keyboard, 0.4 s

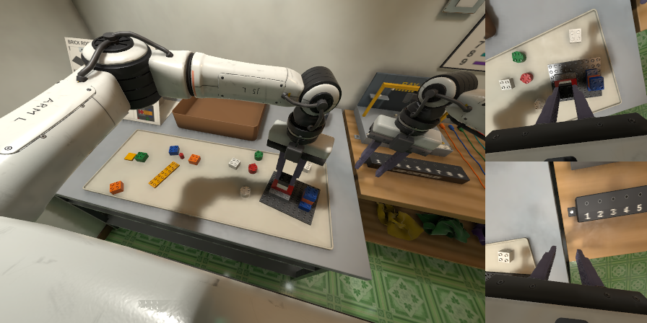R 396 434 317, 0 100 0, 85 0 -52, 48. L 123 409 267, 0 100 0, 89 0 -47, 30. Base. Head 14 52. Camera 499, 0 78 62, 100 0 0

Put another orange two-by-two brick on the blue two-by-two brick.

L> r10 z14
